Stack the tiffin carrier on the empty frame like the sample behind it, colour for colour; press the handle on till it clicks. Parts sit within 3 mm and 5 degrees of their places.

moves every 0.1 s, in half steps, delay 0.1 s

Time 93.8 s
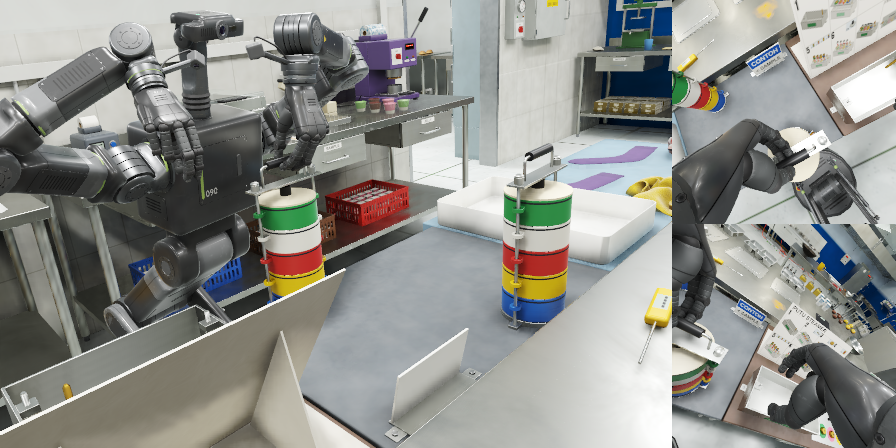C521 R430554470500600500558500419047t515516625i523577625m506578625r490540566l478539559e356539454 L469559495449581529443443559011t516465624i524439625m507440626r490457556l478458551e501523570

R473498418 Lt500501500i500499500m500499500
R473498411 Lt500501500i500499500m500499500
R474498420 Lt500501500i500498500m500498500
R480498438 L501496502499500498500t500502500i500498500m500498500
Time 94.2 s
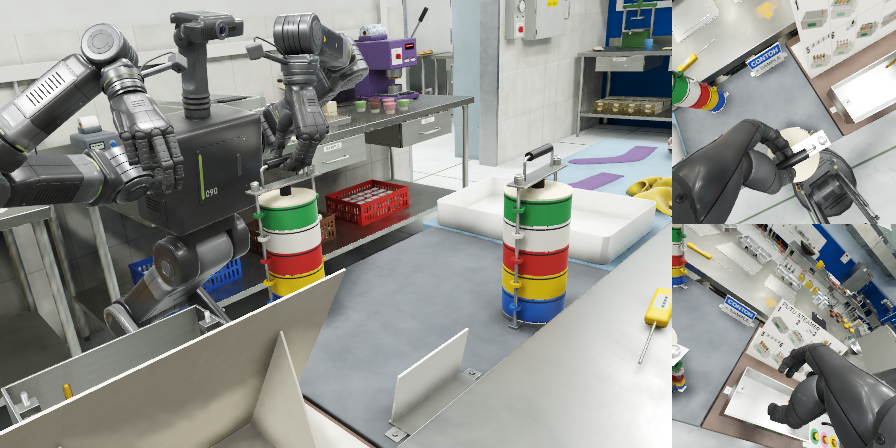C521 R425554452500600501558500419047t515516625i523577625m506578625r490540566l478539559e348549454 L469559495449581530443443559015t515467625i524437625m507438626r490457556l478458551e501524571

R489496466 L501492504493502490500t500506499i500495500m500495499r500501501l500501501
L501490504487502480500i500495500m500495499r500501502l500500503e489472516
Re495498503 L498486506481502470500t500504500i500497500m499497500r500502506l500501504
L496486505480502467500r500501504l501503504
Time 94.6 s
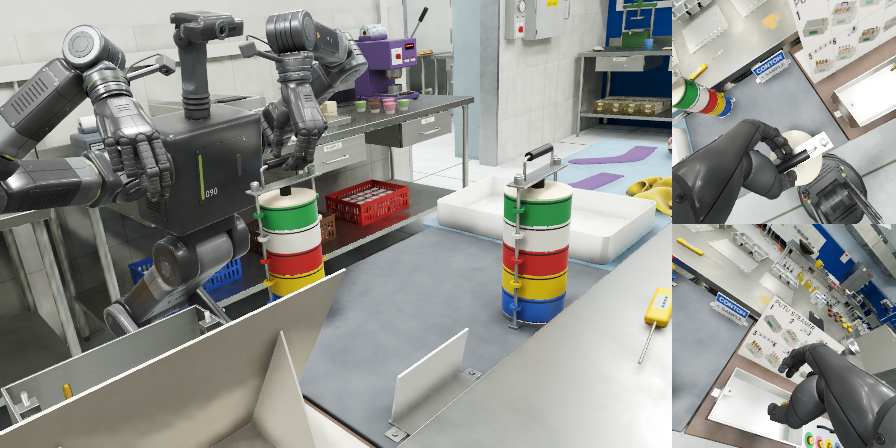C521 R424554447500600500558500419047t515516625i523577625m506578625r490540566l478539559e347550454 L470558495457587525439451563025t515472624i524433625m507433625r490458557l478459553e500521572

L495484505479504465500r500503504l501502505
L495486505479504465500r500502504
L492484506477504464500
L491484510478504467500l501500502
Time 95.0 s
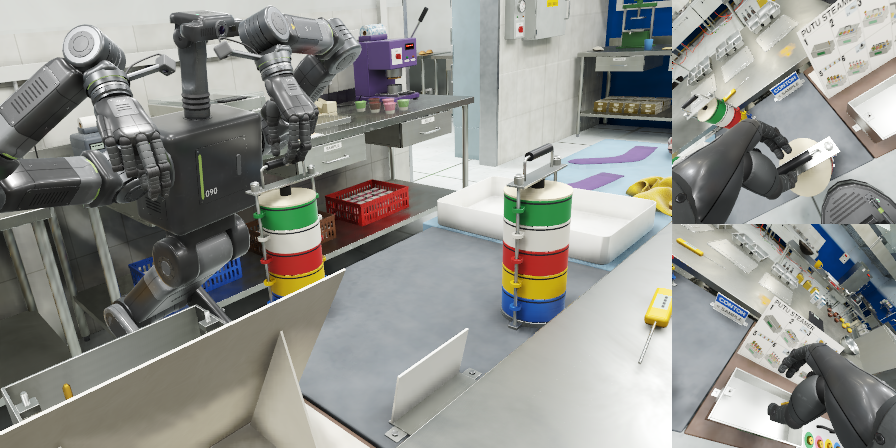C521 R424554447500600500558500418047t515516625i523577625m506578625r490540566l478539559e346550454 L470555494483598511431480570026t515473624i524432625m506433626r490461564l478461558e496512579

L491486510481504470500r500499501
L493490509486502475500r500499501l500500501
L495494505492502485500r500499501
R499498502
